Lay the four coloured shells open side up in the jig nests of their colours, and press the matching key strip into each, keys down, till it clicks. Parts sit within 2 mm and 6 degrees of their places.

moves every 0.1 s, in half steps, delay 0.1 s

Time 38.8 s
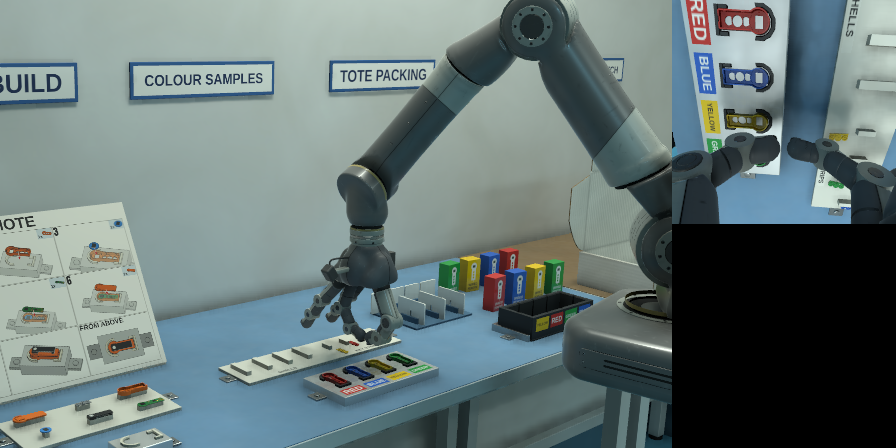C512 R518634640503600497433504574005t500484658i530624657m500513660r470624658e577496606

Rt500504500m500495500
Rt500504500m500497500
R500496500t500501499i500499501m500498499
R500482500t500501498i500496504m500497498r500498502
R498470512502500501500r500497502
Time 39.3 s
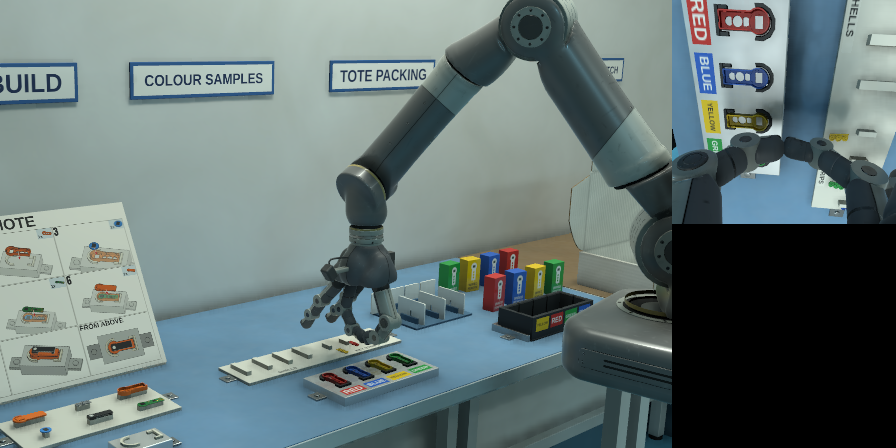C512 R518634640503600496433505574000t500488659i530624657m500508661r470624657e577496607

R494466538503500503500t500497499i500498502m500503499r500498501
R490476566505498506500t500491500i500501499m500511500r500501499
R485496588506498506500t500487501i500503497m500515500r500503497
R486520592508498507500t500489501i500503497r500503498
R486538577506498506500
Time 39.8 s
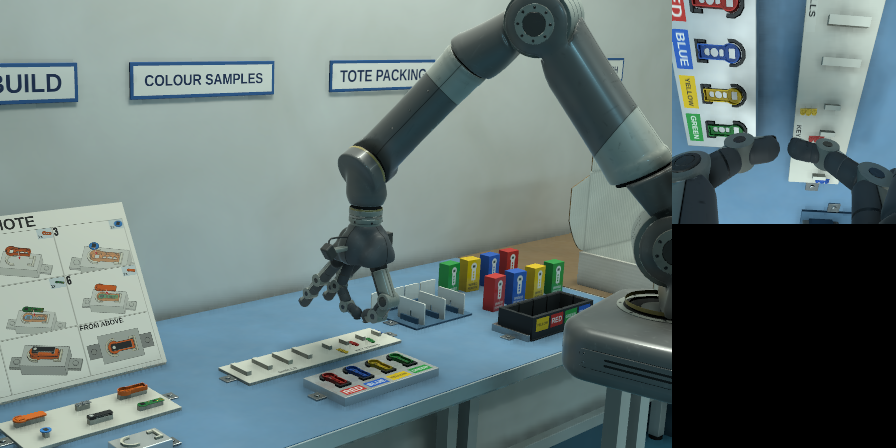C512 R516628654499600500432500574012t500481658i530623659m500516660r470623658e578495610

R491548554505498504500
R495544528t500499500
R498534508
R500516500501500503500
hold
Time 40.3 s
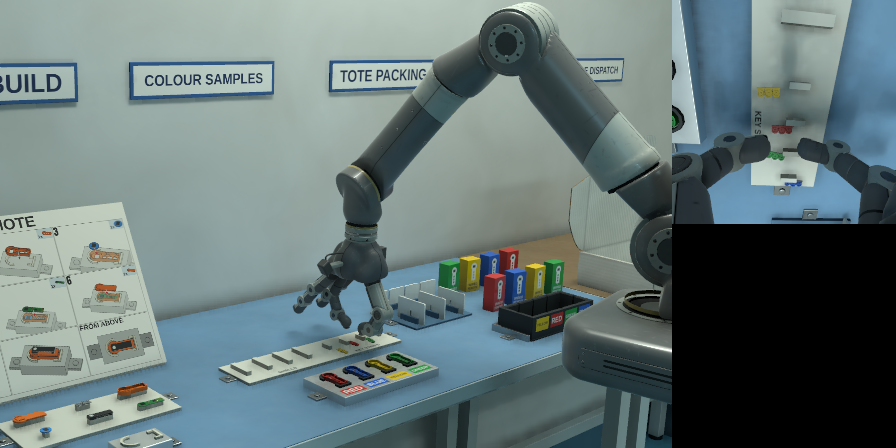C512 R514639666497600503431495572025t500475658i530624657m500523660r470625657e572502618

hold
hold
R500510500
R500518500500498500500
R500520500
